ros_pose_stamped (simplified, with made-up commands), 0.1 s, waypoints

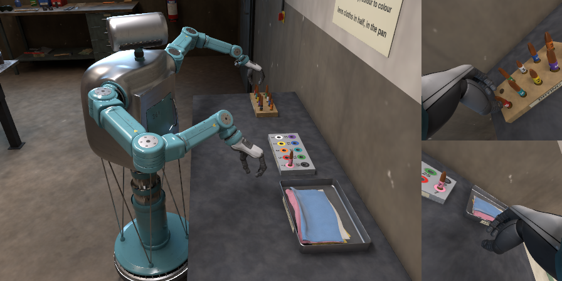R 571 -115 122, 7 0 -100, 100 0 7, 20, tips 15 29 124, 21 64 125, 4 64 125. L 330 735 105, 8 3 -100, -91 -41 -9, 28, tips 15 -25 124, 21 -68 125, 5 -68 125. Base. Camera 825 -1049 846, -35 78 -52, 92 39 -3
right_pose: {position: {x: 0.5705, y: -0.1148, z: 0.1222}, orientation: {x: 0.706, y: 0.707, z: 0.026, w: 0.024}}
right_gripper: {position: 0.0202}
right_thumb: {thumb_x: 0.0155, thumb_y: 0.0289, thumb_z: 0.1242}
right_index: {index_x: 0.0211, index_y: 0.0641, index_z: 0.1254}
right_middle: {middle_x: 0.0042, middle_y: 0.0641, middle_z: 0.1254}
left_pose: {position: {x: 0.3300, y: 0.7346, z: 0.1052}, orientation: {x: -0.840, y: 0.541, z: -0.025, w: 0.036}}
left_gripper: {position: 0.0281}
left_thumb: {thumb_x: 0.0153, thumb_y: -0.0248, thumb_z: 0.1241}
left_index: {index_x: 0.0214, index_y: -0.0679, index_z: 0.1251}
left_middle: {middle_x: 0.0045, middle_y: -0.0680, middle_z: 0.1252}
base: {forward: 0.0000, left: 0.0000, turn_left: 0.000}

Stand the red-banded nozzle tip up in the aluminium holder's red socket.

right_pose: {position: {x: 0.5702, y: -0.1153, z: 0.1222}, orientation: {x: 0.706, y: 0.707, z: 0.025, w: 0.024}}
right_gripper: {position: 0.0205}
right_thumb: {thumb_x: 0.0154, thumb_y: 0.0288, thumb_z: 0.1242}
right_middle: {middle_x: 0.0041, middle_y: 0.0643, middle_z: 0.1255}
left_pose: {position: {x: 0.3297, y: 0.7341, z: 0.0952}, orientation: {x: -0.826, y: 0.562, z: -0.015, w: 0.039}}
left_gripper: {position: 0.0291}
left_index: {index_x: 0.0214, index_y: -0.0677, index_z: 0.1249}
left_middle: {middle_x: 0.0036, middle_y: -0.0694, middle_z: 0.1252}
base: {forward: 0.0001, left: -0.0004, turn_left: 0.000}
